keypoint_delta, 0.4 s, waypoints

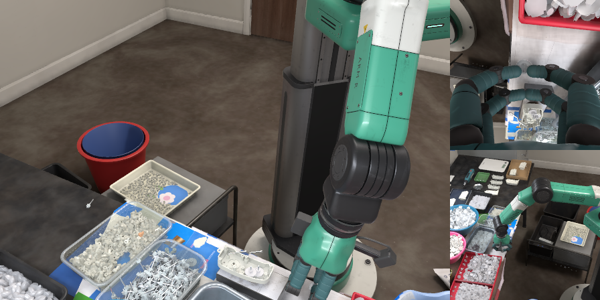R 126 573 434, -19 98 7, -34 0 -94, 6, tips 18 -11 131, 18 10 131, -18 6 130, -18 -6 130. Camera 1311, 0 59 81, 100 0 0

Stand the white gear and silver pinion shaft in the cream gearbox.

R500484500498500495502500505t500504498i500493497m500497498r500503498
